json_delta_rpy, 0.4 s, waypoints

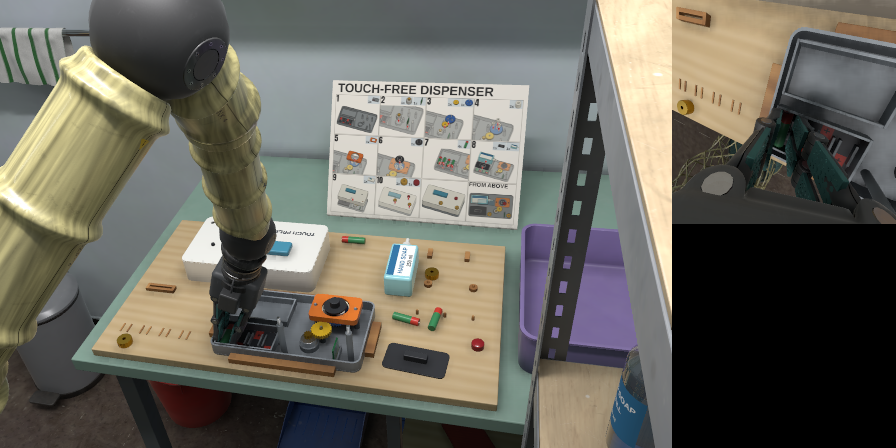R 548 -432 52, 6 31 -95, -17 -94 -31, 18. Base. Camera -252 -736 866, 80 10 -59, 6 -99 -8

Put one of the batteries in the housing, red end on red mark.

{"arm": {"position": {"x": 1.1, "y": -1.4, "z": 12.8}, "rotation": {"roll": -0.6, "pitch": 0.5, "yaw": 0.0}}, "base": {"forward": 0.7, "left": 0.0, "turn_left": 0.0}}
